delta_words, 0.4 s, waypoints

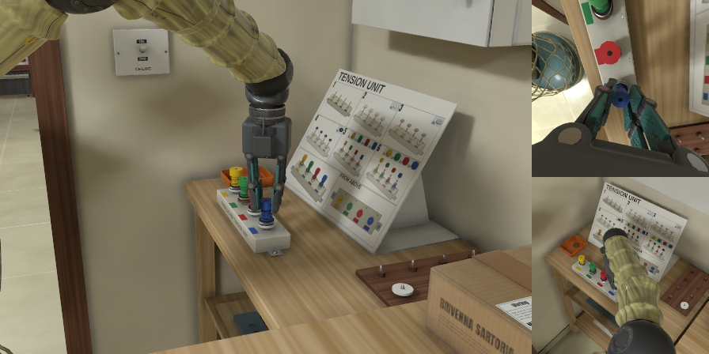R 4 392 1011, 0 100 0, 99 0 -16, 23. Camera 443, 0 33 94, 100 0 0

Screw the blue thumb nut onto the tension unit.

R left 2 away 1 cw 19 close 23
